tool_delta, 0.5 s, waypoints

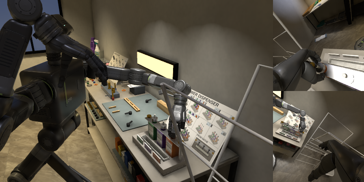R -158 189 548, 0 100 0, 97 0 24, 96, tips 15 -12 123, 21 106 124, 4 106 125, -13 107 122, -28 104 102. L 169 567 857, 0 100 0, 35 0 94, 41, tips 15 -18 124, 24 -74 125, 7 -74 125, -10 -40 63, -21 -39 57. Base. Camera 736, -1 37 93, 100 2 0

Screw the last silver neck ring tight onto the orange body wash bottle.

R501500500500500500500t500500500 L501500500500500410499t500500500i500500500m500500500r500500502l500500502 B500500500
